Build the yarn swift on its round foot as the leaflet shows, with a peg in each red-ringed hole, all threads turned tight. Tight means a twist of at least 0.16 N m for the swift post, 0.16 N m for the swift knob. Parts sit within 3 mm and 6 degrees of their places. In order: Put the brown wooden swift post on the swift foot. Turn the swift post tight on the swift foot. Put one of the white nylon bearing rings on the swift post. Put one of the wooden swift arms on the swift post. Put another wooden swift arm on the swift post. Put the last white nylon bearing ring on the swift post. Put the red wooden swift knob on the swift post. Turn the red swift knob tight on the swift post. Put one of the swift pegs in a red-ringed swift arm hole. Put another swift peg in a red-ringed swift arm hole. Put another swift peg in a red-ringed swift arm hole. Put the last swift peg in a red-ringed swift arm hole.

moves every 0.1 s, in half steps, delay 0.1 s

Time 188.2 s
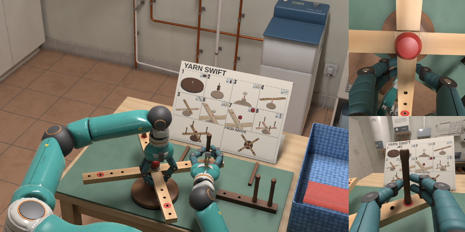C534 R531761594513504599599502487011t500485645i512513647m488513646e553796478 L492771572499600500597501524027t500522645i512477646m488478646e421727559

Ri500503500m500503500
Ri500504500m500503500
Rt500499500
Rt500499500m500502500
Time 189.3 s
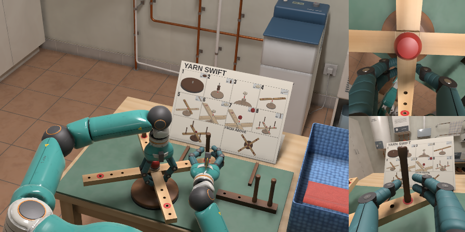C534 R531761592513504599599502487020t500481645i512518647m488518646e553797477 L492771572499600500597501524027t500522645i512477646m488478646e421727559

R550532436502508498500
R566542436502510498500
R576546443502512498500e521522417
R578548445502512498500e523516417
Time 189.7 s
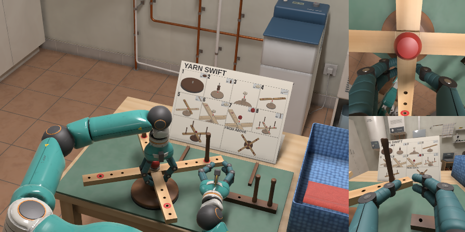C534 R541767579518503598598502482020t500481645i512518647m488518646e557802462 L492771572499600500597501524027t500522645i512477646m488478646e421727559

R578548447500512498500e519512419
R574546451500510498500e511508424
R564538456502510498500e504506436
R549530466e500504452
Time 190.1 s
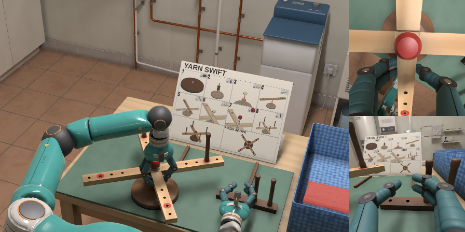C534 R558777567526502596596500474020t500481645i512518647m488518646e561805444 L492771572499600500597501524027t500522645i512477646m488478646e421727559

R535522477500506500500e497502468
R516510489
hold
R500502500
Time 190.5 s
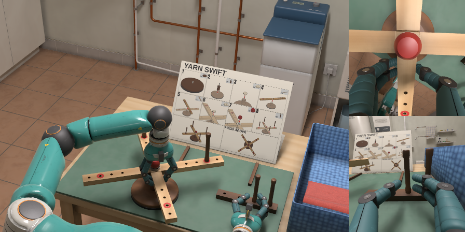C534 R566782562530501595595500470020t500481645i512518647m488518646e562805436 L492771572499600500597501524027t500522645i512477646m488478646e421727559

hold
R502500502
R505500514502500500500
R509500526
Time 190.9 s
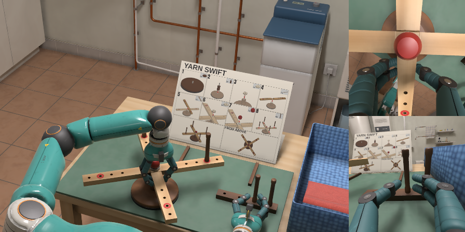C534 R567782562531501595595500469020t500481645i512518647m488518646e561805436 L492771572499600500597501524027t500522645i512477646m488478646e421727559

R509500528502500498500
R507498524
R507500522
R507498520
